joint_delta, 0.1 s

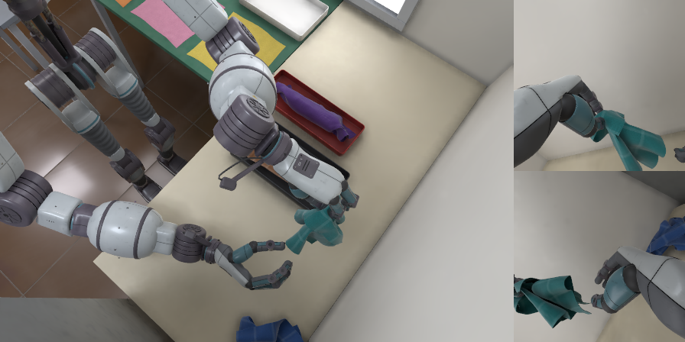R joints 23 20 -34 80 55 15 66, 769 -47 152, 53 83 17, 84 -54 0, 26, tips 21 35 153, 30 81 155, 6 81 155. L joints 46 13 -35 105 -12 -85 45, 788 66 345, 43 9 -90, -88 -20 -44, 0, tips 22 -49 152, 30 -69 154, 6 -70 153. Torso joints 569. Base. Camera 784 -165 1047, -21 27 -94, 78 63 0

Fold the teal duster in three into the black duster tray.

R500500500500500500500499t500500499i500500500m500500500 L501500501499501500500499t501486495i500510496m500503499 B500500500
